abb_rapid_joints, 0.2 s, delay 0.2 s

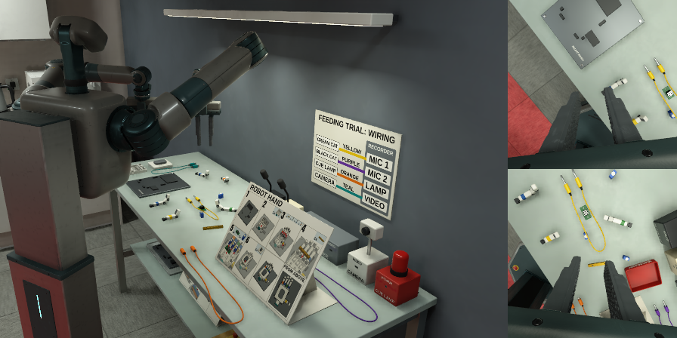R joints 124 22 -124 105 118 -67 42, 567 -104 1126, -2 -1 -100, 42 -91 0, 35. L joints 104 42 -97 113 95 -91 102, 569 213 1113, 7 8 -99, 53 -85 -3, 35. Torso joints 787. Base. Camera -859 -1070 1638, 83 43 -34, 47 -88 1
T_ROB_R: MoveAbsJ [123.6,22.4,-123.8,105.1,117.8,-66.7,42.3], vmax, fine, tool0;
T_ROB_R: g_MoveTo 35.0;
T_ROB_L: MoveAbsJ [103.6,41.6,-97.1,112.9,94.7,-90.8,102.3], vmax, fine, tool0;
T_ROB_L: g_MoveTo 35.3;
Set_torso [787.3];
Set_base [0.0,0.0,0.0];

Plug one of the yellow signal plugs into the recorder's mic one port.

T_ROB_R: MoveAbsJ [111.2,14.3,-124.3,94.1,111.5,-62.7,29.2], vmax, fine, tool0;
T_ROB_L: MoveAbsJ [93.9,39.1,-101.6,106.3,82.1,-85.1,117.3], vmax, fine, tool0;
Set_torso [788.2];
Set_base [0.1,0.2,0.0];
